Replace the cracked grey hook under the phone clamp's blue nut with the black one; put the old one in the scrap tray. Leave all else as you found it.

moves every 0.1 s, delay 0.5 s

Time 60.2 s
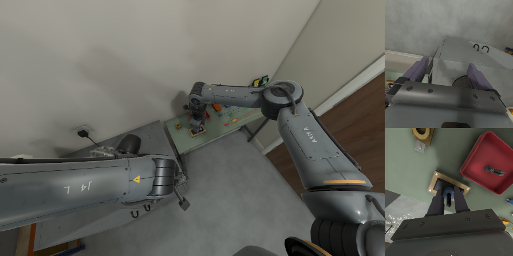C559 R507674349500600500554500584027e565577316 L481651266500600500410500456094e434526243

R501501500500554500500e499499501
R500501500500554500500e498498501
R500501500500553500500
R500501499500553500500e499500501
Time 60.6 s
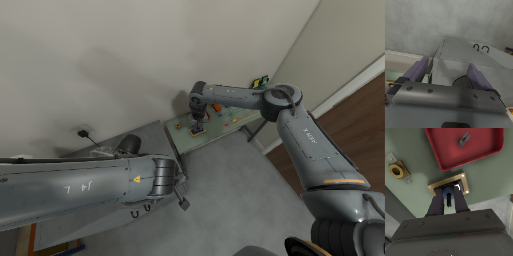C559 R507674349500600500598500518027e566579315 L481651266500600500410500456094e434527243

R500501499500553500500
R500501499500554500500e499500501
R500501500500554500500
R500501500500553500500e498499501
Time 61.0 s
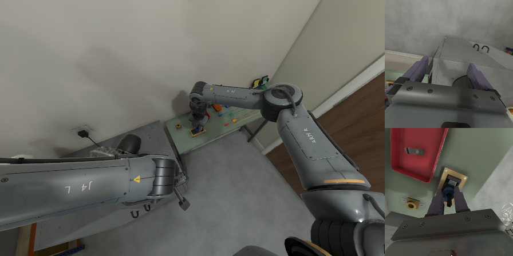C559 R507675349500600500580500440027e566578315 L481651266500600500410500456094e434527243

R500501499500553500500e498498501
R500501499500553500500e500499500
R500501500500554500500e501501499
R500501500500554500500e498501501
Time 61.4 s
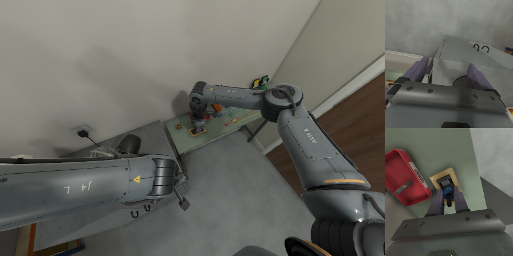C559 R507674349500600500511500401027e567579315 L481651266500600500410500456094e434526243

R500501500500550500512
R500501500500531500500
R500501500500511500500
hold
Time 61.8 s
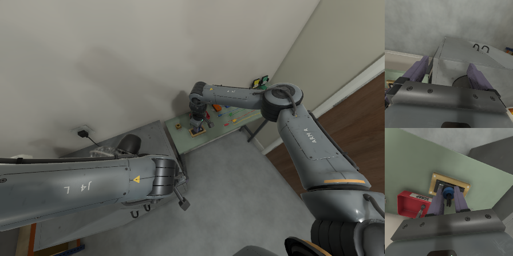C559 R507674349500600500436500424027e567578315 L481651266500600500410500456094e434526243

hold
hold
R500500500500496500500
R500500500500477500500e499494500
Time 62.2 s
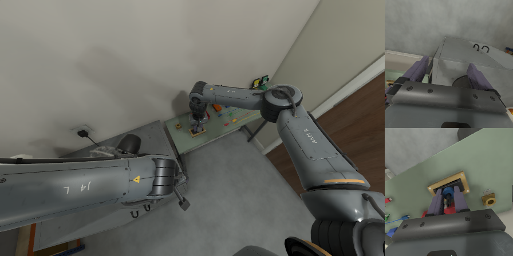C559 R507674349500600500402500481027e567580315 L481651266500600500410500456094e434526243

R500500500500457500500
R499500500500448500500e496487500
R500500500500447500500
R500499501500447500500
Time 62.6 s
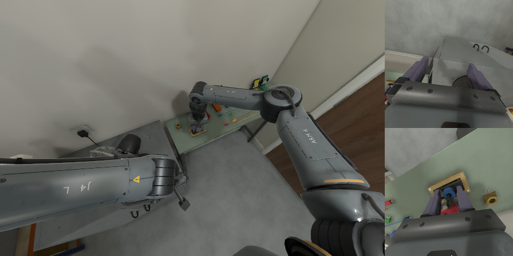C559 R507675349500600500402500481039e567580315 L481650266500600500410500456094e434526243

R500500501500447500500
R500500500500447500500e495487500
R500500499500446500500
R500499500500446500500
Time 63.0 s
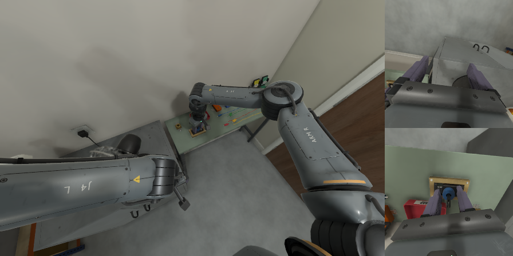C559 R507675349500600500433500426039e566576316 L481651266500600500410500456094e434526243

R500500501500447500500
R499500500500447500500e499498500
R500500500500447500500
R501500500500447500500e501501500
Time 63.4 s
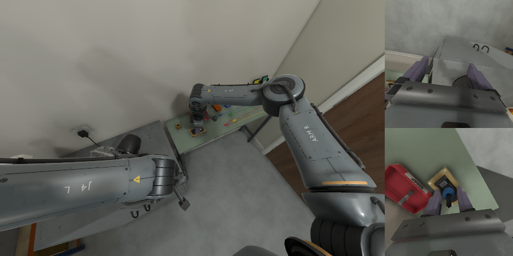C559 R507675349500600500507500400039e564572316 L481651266500600500410500456094e434527243

R500499500500446500500
R500501500500446500500e500502500
R499500500500446500500e503504501
R501501500500447500500
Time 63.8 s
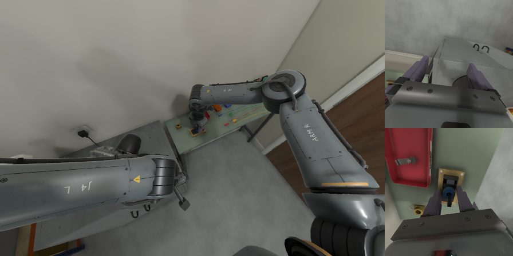C559 R507675349500600500578500437039e562568315 L481651266500600500410500456094e434526243

R500500500500447500500e499498500
R499499500500447500500e500501500
R500500500500447500500e500500500
R500500500500446500500e500501500
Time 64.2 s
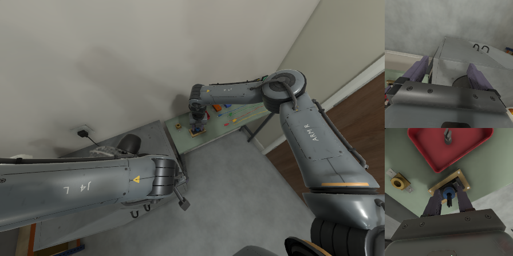C559 R507675349500600500599500514039e562568315 L481650266500600500410500456094e434526243

R500500500500446500500e500500500
R501500500500447500500e501498500
R500499500500447500500e501500500
R500500500500446500500
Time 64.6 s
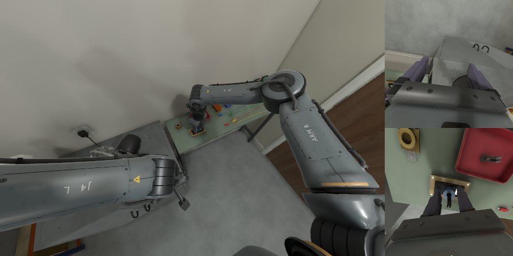C559 R507675349500600500558500581039e562568315 L481651266500600500410500456094e434526243

R500501500499446500500
R500500500499446500500
R500500500500451500500
R500500500500470500500
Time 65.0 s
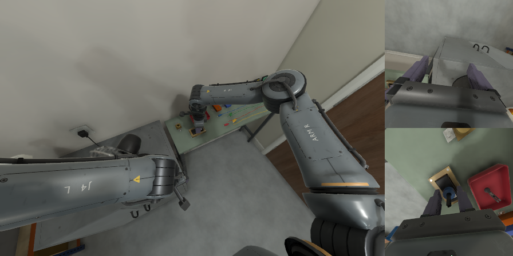C559 R507674349500600500480500598039e562568315 L481651266500600500410500456094e434526243

R500500500500490500500
hold
R500500500500500500461
hold
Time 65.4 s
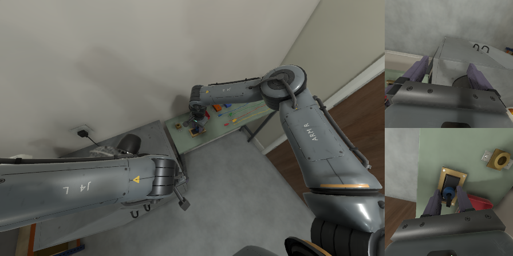C559 R507675349500600500415500553039e560564315 L481650266500600500410500456094e434526243

hold
hold
hold
hold
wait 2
